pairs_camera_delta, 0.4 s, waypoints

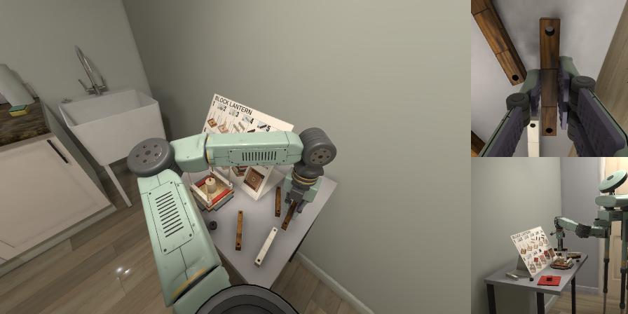R 181 168 526, 1 77 63, 83 35 -43, 15. Base. Head 9 39. Camera 1339, 0 -77 -63

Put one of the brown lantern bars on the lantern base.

position x=-126 y=-93 z=-20 rotation rx=+0.2 ry=+5.1 rz=+4.4 grip=-6 | base forward=+0 left=+0 turn_left=+0.0
